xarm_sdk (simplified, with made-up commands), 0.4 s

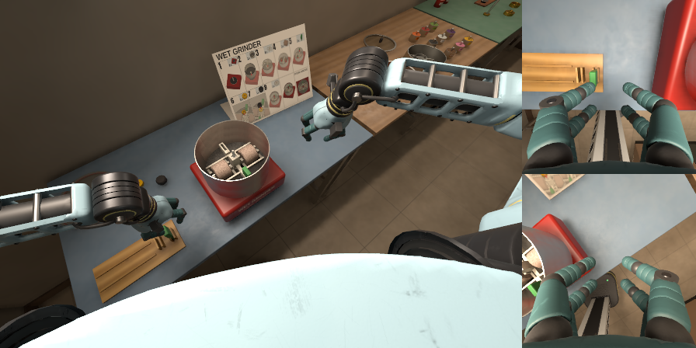R 448 -236 255, 30 0 -95, -16 -99 -5, 34, tips 18 -25 131, 19 25 131, -19 25 131, -19 -25 131. L 310 210 149, 11 5 -99, 44 -90 1, 36, tips 19 26 131, 19 -26 131, -19 -26 131, -19 26 131. Base. Camera 118 -12 676, 48 -9 -88, -19 -98 0
right.set_servo_cartesian([448.2, -236.3, 255.2, -177.0, -17.1, -9.9])
right.set_gripper_position(261)
right.move_thumb(18.3, -25.4, 130.8)
right.move_index(18.6, 25.2, 130.7)
right.move_middle(-18.6, 24.8, 130.9)
right.move_ring(-18.6, -25.3, 130.7)
left.set_servo_cartesian([309.7, 210.5, 149.1, 179.7, -6.7, 26.4])
left.set_gripper_position(273)
left.move_thumb(18.6, 26.0, 131.3)
left.move_index(18.6, -26.1, 131.2)
left.move_middle(-18.6, -26.2, 131.2)
left.move_ring(-18.6, 26.0, 130.8)
base.move(0.0, 0.0, 0.0)

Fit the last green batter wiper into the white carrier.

right.set_servo_cartesian([448.2, -236.1, 255.2, -177.1, -17.1, -9.9])
right.set_gripper_position(263)
right.move_thumb(18.3, -25.5, 130.8)
right.move_index(18.6, 24.9, 130.6)
right.move_middle(-18.6, 24.9, 130.9)
right.move_ring(-18.6, -25.1, 130.4)
left.set_servo_cartesian([289.7, 240.4, 114.3, 179.9, -6.2, 25.9])
left.set_gripper_position(274)
left.move_thumb(18.6, 26.1, 131.2)
left.move_middle(-18.6, -26.3, 131.1)
left.move_ring(-18.6, 26.1, 130.7)
base.move(-0.1, -0.1, 0.0)
